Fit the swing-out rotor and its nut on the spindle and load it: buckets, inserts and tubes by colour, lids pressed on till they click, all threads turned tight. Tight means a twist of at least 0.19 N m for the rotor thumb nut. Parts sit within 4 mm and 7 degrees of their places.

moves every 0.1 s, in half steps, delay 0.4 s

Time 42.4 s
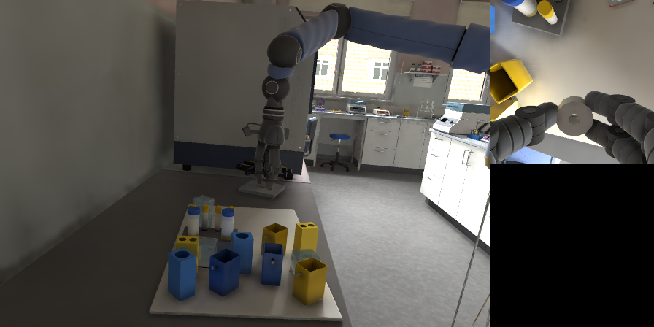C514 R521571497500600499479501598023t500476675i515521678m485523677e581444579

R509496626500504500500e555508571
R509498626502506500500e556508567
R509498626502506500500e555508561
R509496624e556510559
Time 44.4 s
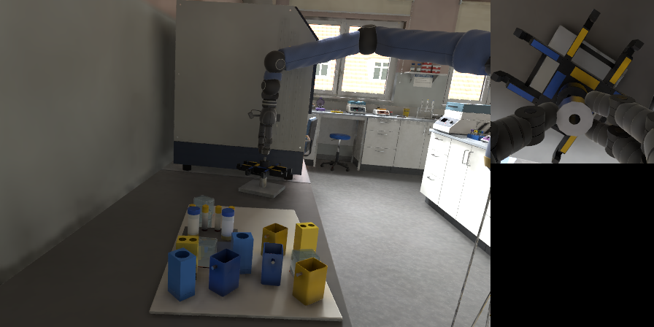C514 R527571608500600499493501600023t500476675i515521678m485523677e629449630

R503502497500500502500
R503506497499500504500
R505508497
R503506497
R501506496
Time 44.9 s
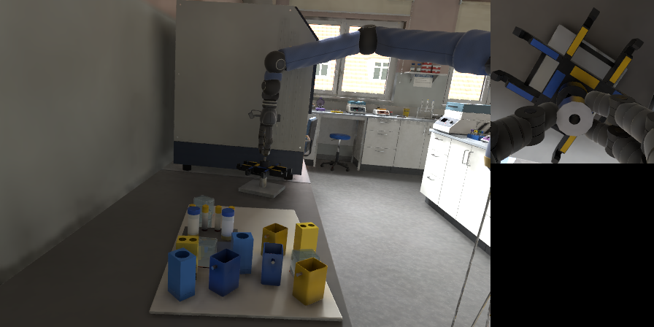C514 R527572608500600500493500600023t500476675i515521678m485523677e629449630

R501508496
R502508499
R504508499i500490497m500491498
R504508499
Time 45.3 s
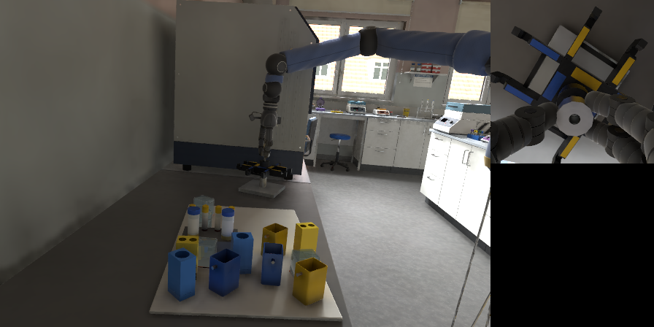C514 R527574608498600499493501600023t500476675i515521678m485523677e630451631

R503504497
R502496499
hold
hold
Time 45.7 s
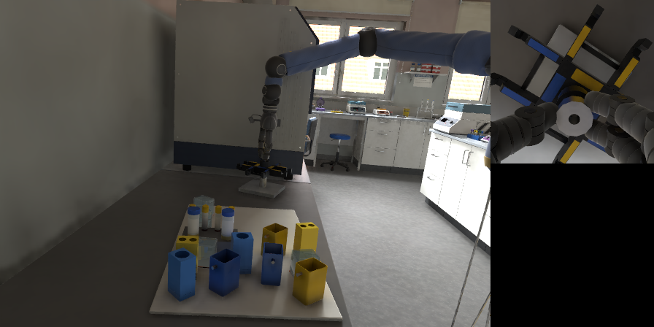C514 R527576608498600499493501600023t500476675i515521678m485523677e629452630

hold
hold
hold
R503496497500542502500t500513496i500490496m500490497
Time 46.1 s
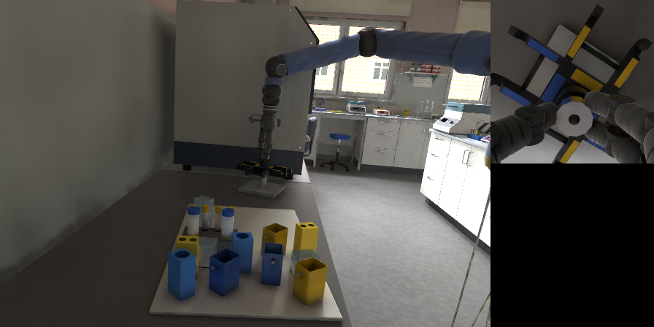C514 R527576608498600499493501600023t500476675i515521678m485523677e629452630

R501496496500582502500t500514495i500489496m500489497
R500496498500596500500
R501496496500596500500t500514495e489512495
R501496496500596500500
R501496496498598500500
R501496496498598500500
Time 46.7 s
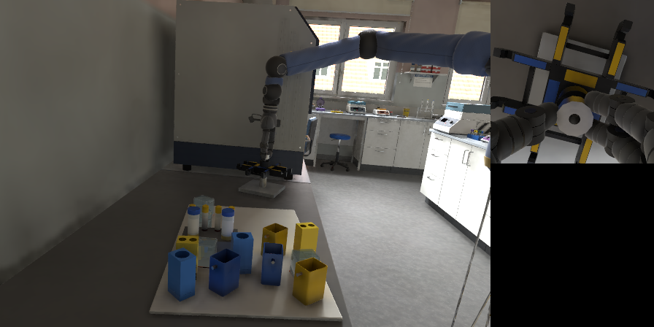C514 R527576608498600500540501592023t500476675i515521678m485523677e629454631

R501496496500598500500e491514496
R501496496500596500500
R501496496500596500500
R501496496500596500500e491514496
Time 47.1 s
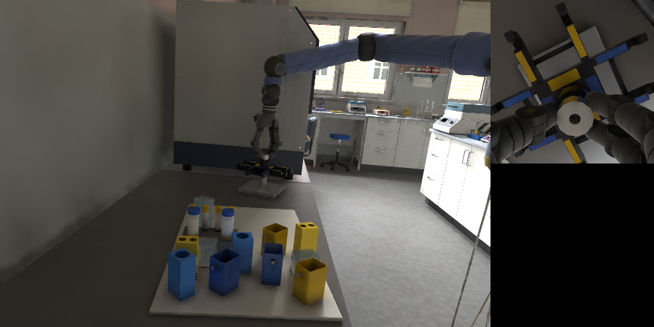C514 R527576608499600502591500542023t500477675i515521678m485523678e629457631

R501496496500598500500
R501496496500596500500
R501496496500596500500e493510496
R499496496500598500500
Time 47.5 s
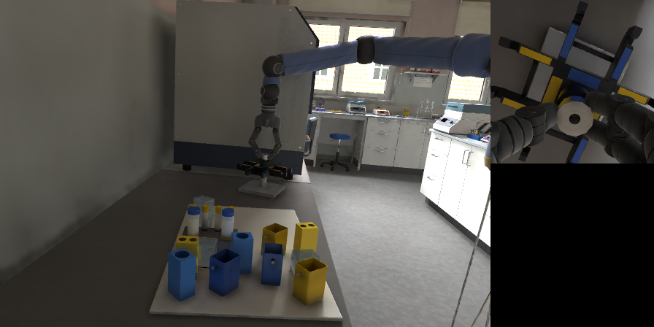C514 R527576609501600502596500472023t500477675i515521678m485523678e628459631

R499496496500598500500
R499496496500596502500
R499496498500598502500e498510500
R499496498500598500500
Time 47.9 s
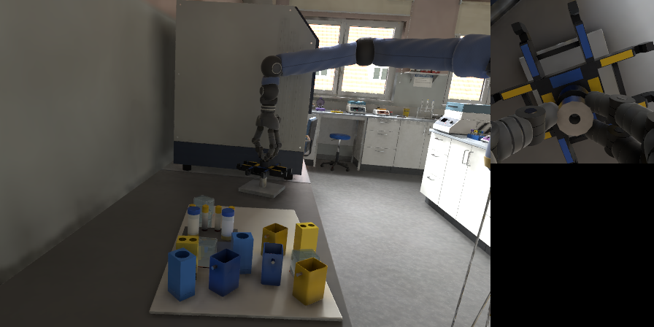C514 R527576609502600502561500421023t500477675i515521678m485523678e627461630

R499496496498596500500
R499496496498596501500
R499496498500598502500e503516503
R499496498500598500500
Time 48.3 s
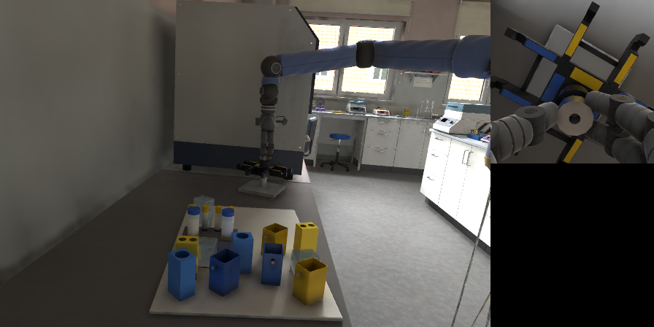C514 R528576609503600500492501400023t500477676i515521678m485523678e628463631

R499496498500598500500
R499496498500596500500e501510502
R499496498500596502500
R500496498500598502500
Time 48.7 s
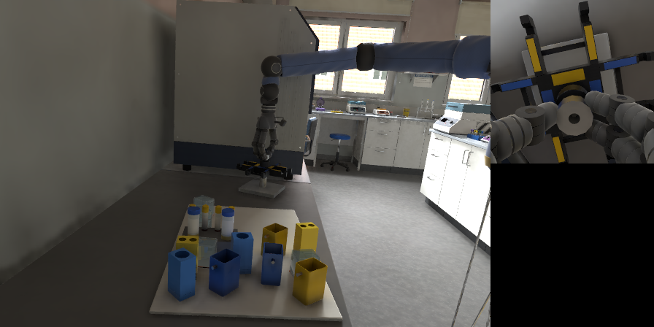C514 R528576609502600499428501430023t500476676i515521677m485522677e629466632

R500496498498598501500
R500496498498598500500e501506502
R501496496500598500500
R501496496500594500500t500513496i500491497m500491497
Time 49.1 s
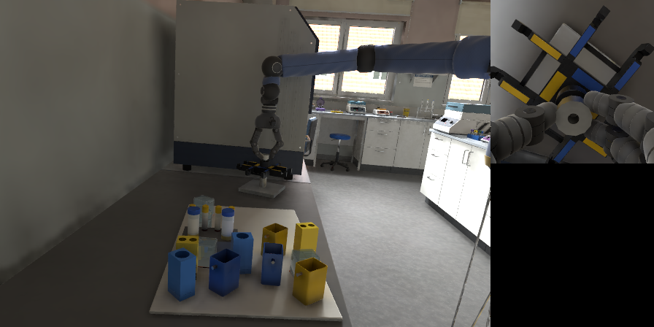C514 R528576608501600498400501495023t500476676i515520677m485522677e630468633

R501496496500566502500t500505499i500496499m500496499
R503496497500532502500t500499500i500501500m500501500
Rt500498500i500502500m500502500e492488498
Rt500497500i500503500m500503500e491488496
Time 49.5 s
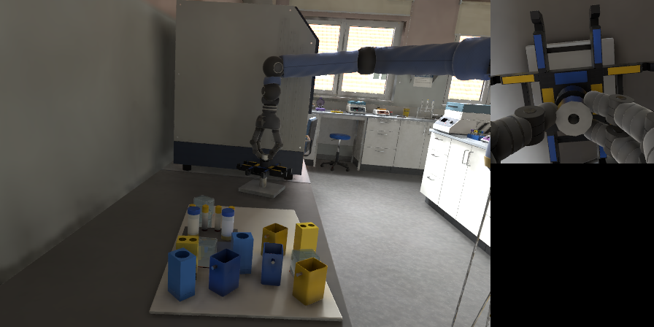C514 R528577608499600498422501562023t500476676i515521677m485522677e631470633

Rt500496500i500504500m500504500e491490496
R502498499t500494500i500508500m500507500
Rt500496500e491494496
hold
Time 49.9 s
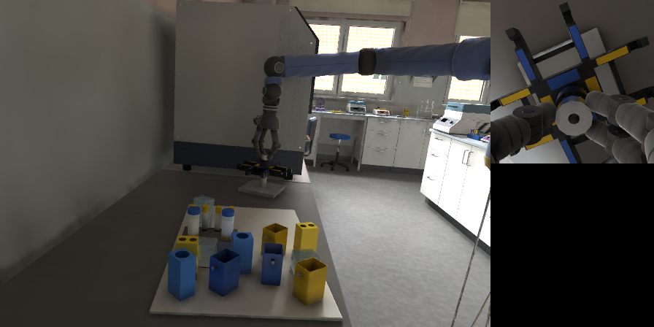C514 R528576608498600498438501578028t500473676i515523678m485524678e632471634

R503494497500484500500
R502496499502448500500
R500498498504416501500e489492495
R500498498504404501500
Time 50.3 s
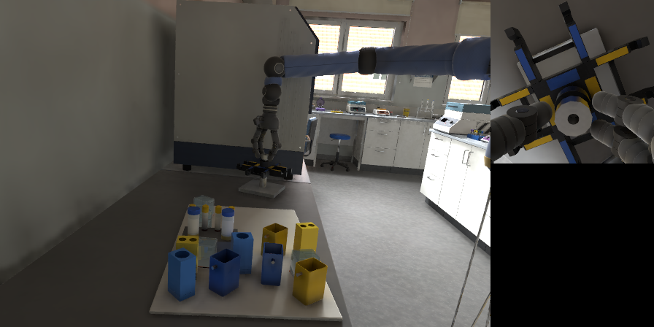C514 R528577608498600498438501578039t500468676i515530678m485530678e632470634

R500496498504402501500
R502498499504402501500e488494491
R502496499502402499500
R502496499502404499500
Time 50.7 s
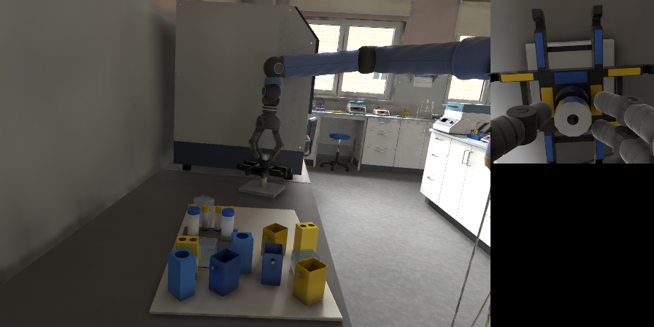C514 R527577608499600498410500544040t500468676i515531678m485531678e632469634

R502496499502404500500e493490496
R502498499502402500500
R503496497500402500500
R505498497500402500500e491496494
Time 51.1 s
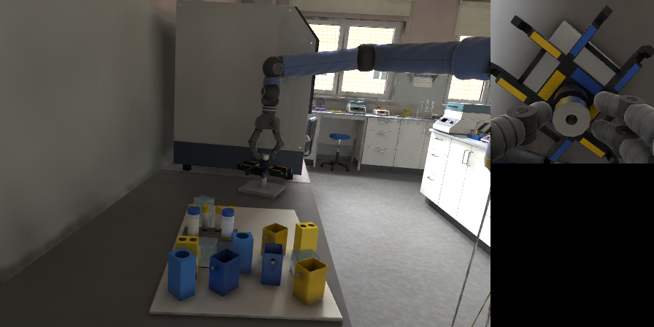C514 R527577608500600500407500464040t500468676i515531678m485531678e630467632

R502496499502402500500
R500496498501402502500
R503496497500402500500e491490494
R505496497500404500500
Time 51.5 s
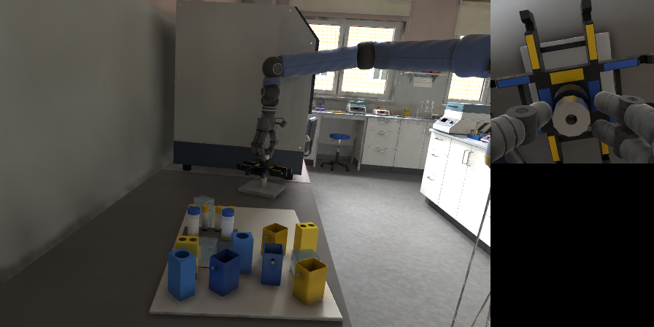C514 R528577608500600500454500411040t500468676i515531678m485531678e630464632

R501494496500402500500
R502496499502402500500e491490494
R500496498501404502500
R502496499500402502500
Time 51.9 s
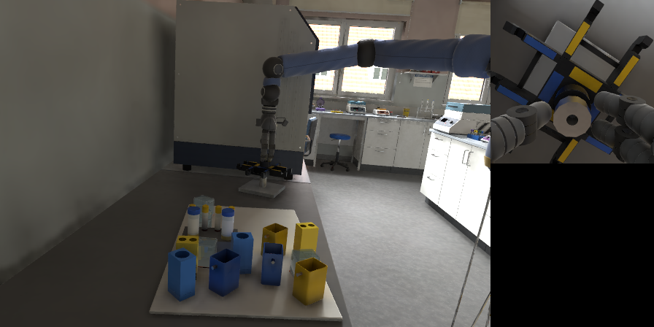C514 R527577608500600500516500401040t500468676i515531678m485531678e629463632

R504496499500402500500e491490494
R502496499502404500500
R503496497502402500500
R502496499500402500500e493488494
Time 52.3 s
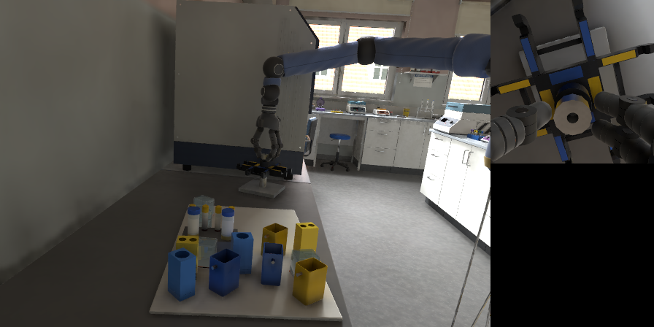C514 R527577608500600500583500445040t500468676i515531678m485531678e629460631

R502494499500402500500
R502496499502404500500
R503496497500404502500e493490494
R503496497500404502500
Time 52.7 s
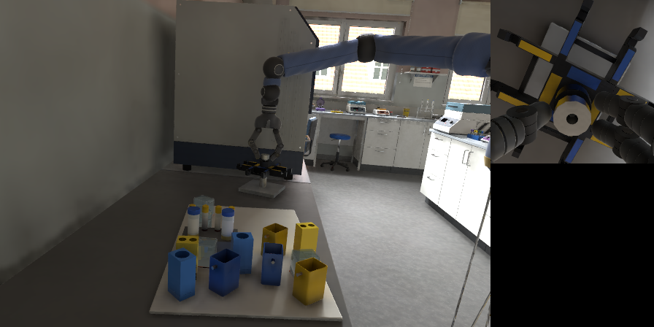C514 R528577608500600500600500506040t500468676i515531678m485531678e628457631

R502496499502402500500
R502496499502402500500e490486491
R503496497500402500500
R503496497500410500500t500504500i500495500m500496500
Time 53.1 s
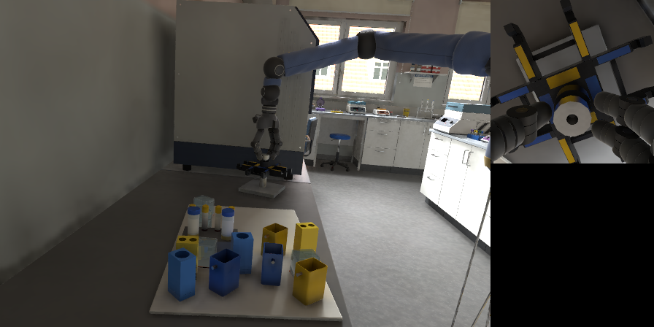C514 R527577608500600499571500570040t500468676i515531678m485531678e628454630

R502496499500444500500t500511500i500489500m500489500
R502496499500478500500t500511500i500489500m500489500
Rt500499500i500499500m500500499
Rt500503498i500500499m500500499
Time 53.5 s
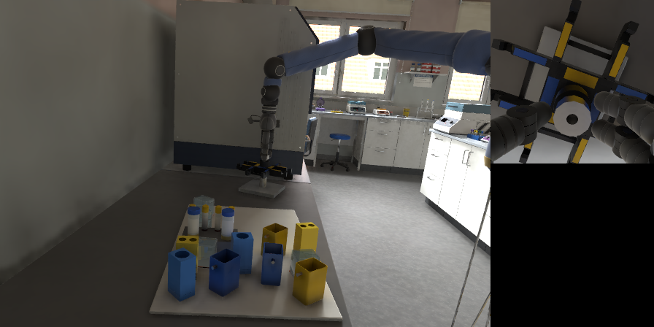C514 R527577608500600500498500600039t500469676i515530678m485531678e627450629

Rt500510495i500496497m500495497
Rt500511496i500494497
R502496499500510500500t500513496i500493498m500493498
R502494499500546500500t500514495i500493498m500492498
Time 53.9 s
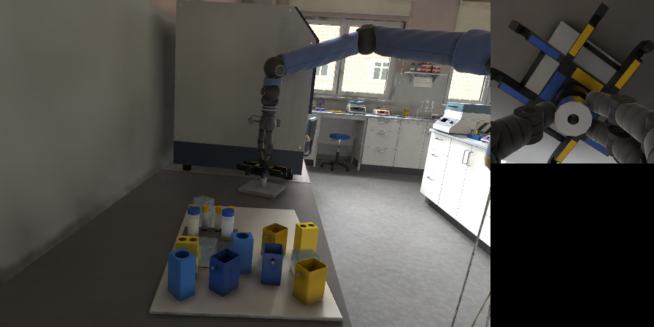C514 R527577608500600500488500599028t500473677i515523678m485525678e627449629

R502494500500580500500i500493498m500491498
R502496500500596500500t500516494i500490497m500489497
R502494500500598500500
R502494499500600500500
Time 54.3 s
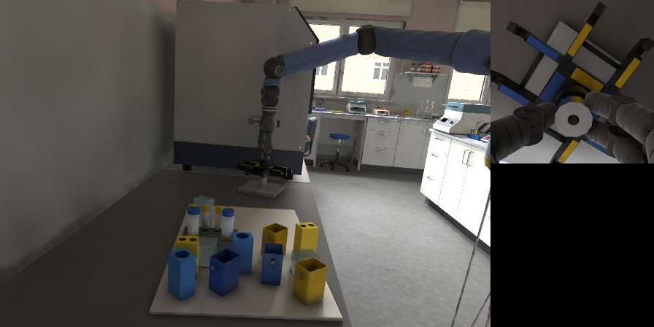C514 R527577608500600500495500600024t500475676i515521676m485523677e627450629

R502496499500600500500e500516502
R504494499500600500500
R504494499500600500500
R504496499500600500500
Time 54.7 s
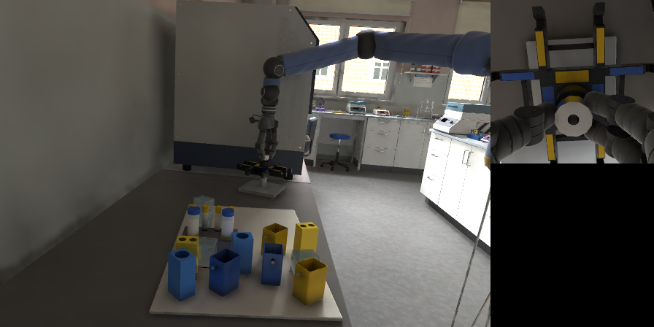C514 R527577608500600500567500574023t500475676i515521676m485522677e628455630

R504494499500598500500e496514499
R505494497500598500500
R503494497500598500500
R503494497498600500500e496514499
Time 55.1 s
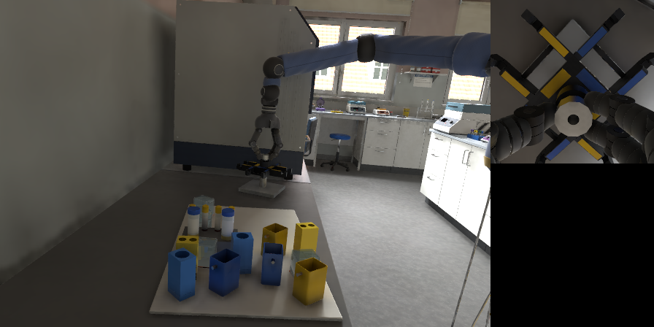C514 R527577608500600500598500519023t500475676i515521676m485522677e629457631

R505494497498600500500
R503494497500598500500
R503494497500598500500
R503494495500598500500e493510496
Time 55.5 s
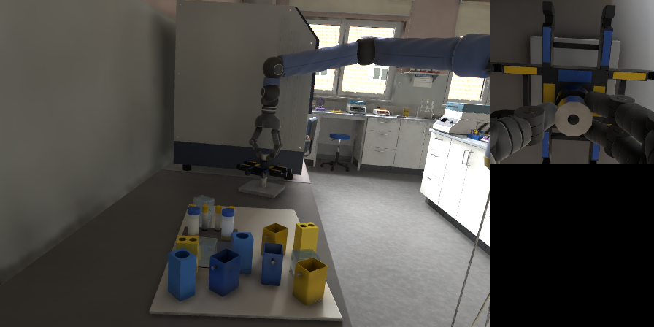C514 R527577609500600500580500441023t500475676i515520676m485522677e629460632

R503494495500598500500
R501494494500596500500
R501494496498596500500
R501494496498598500500e496510499
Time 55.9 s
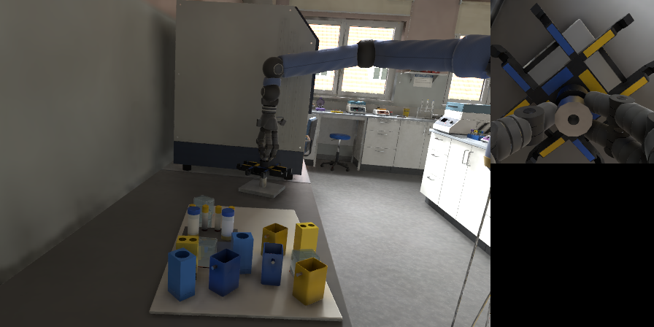C514 R527577609500600500520500402023t500475676i515521677m485522677e630463632

R501494496500598500500
R501494496500598500500
R501494496500598500500
R501494496500598500500e495508497
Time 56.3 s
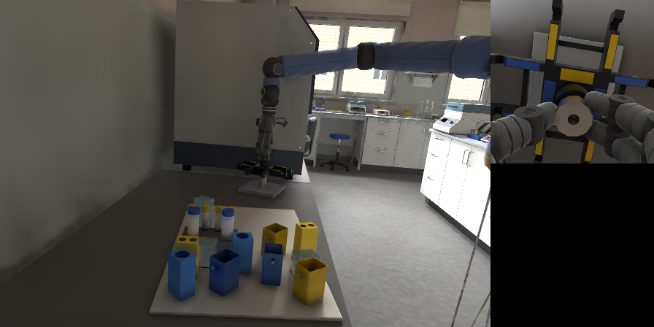C514 R528577609500600500450500413023t500475676i515521677m485522677e630465632

R499494496500598500500
R499494496500598500500
R499494496500598502500
R500494498500598502500
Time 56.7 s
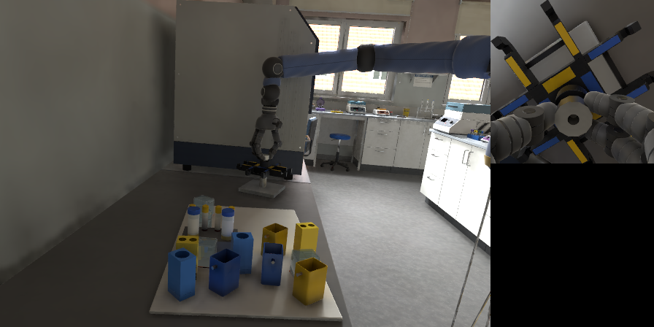C514 R528577609500600500408500460023t500475676i515521677m485522677e630467633

R500492498498598500500e496504499
R499494498498594500500t500513496i500493498m500493498e493504496
R499494498500564500500t500505498i500497499m500497499
R500494498500528500500t500499500i500501500m500501500e494494499
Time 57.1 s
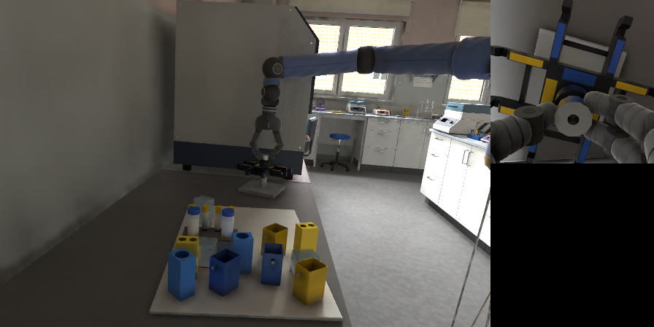C514 R528577608500600500408500540023t500475676i515520677m485522677e631470633

R500494498t500498500i500502500m500502500
Rt500497500i500503500m500503500
Rt500497500i500504500m500504500
Rt500495500i500507500m500506500
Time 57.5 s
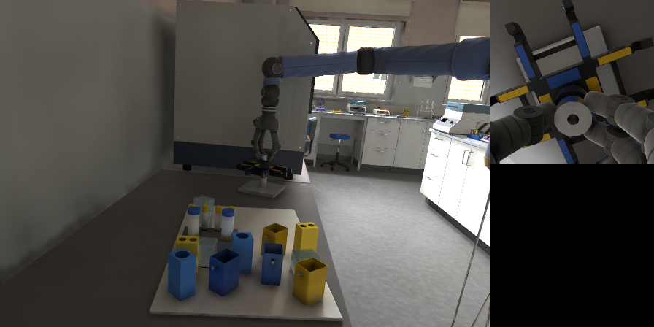C514 R528577608501600500437501578025t500474676i515521677m485522677e630470633

Rt500497500i500506501m500505501
R502496499502496500500i500505501m500504501
R502496499501464502500
R503496497500426502500
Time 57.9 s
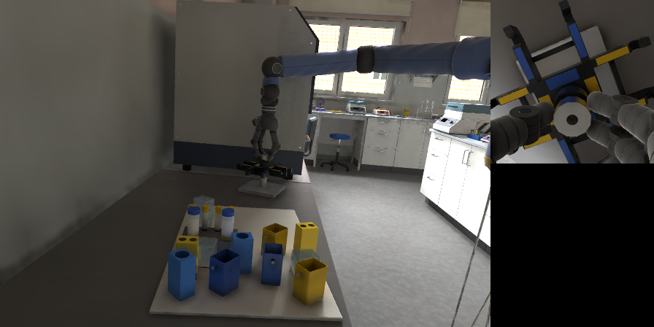C514 R527577608501600500437501578032t500471676i515524677m485526677e630469633

R505496497500406500500e495492497
R502496499502402500500i500501500
R500496498502402500500
R503498497500402500500
